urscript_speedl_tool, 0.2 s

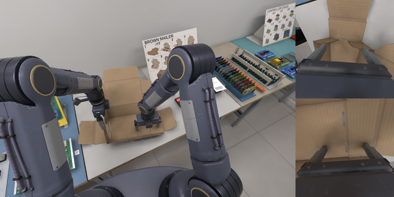R 0 730 366, 0 100 0, 98 0 18, 110. L -226 642 373, 3 99 -16, -18 16 97, 109. Base. Head -10 52. Camera 1545, 0 79 62, 100 0 0

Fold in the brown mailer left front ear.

speedl(in_tool([0.000, 0.000, 0.000, 0.00, 0.00, 0.00]), a=5) # right
rq_move(0) # right
speedl(in_tool([0.000, -0.070, 0.030, 0.00, 0.00, 0.00]), a=5) # left
rq_move(1) # left
set_base([0.000, 0.000, 0.00])
set_head([0.00, 0.00])
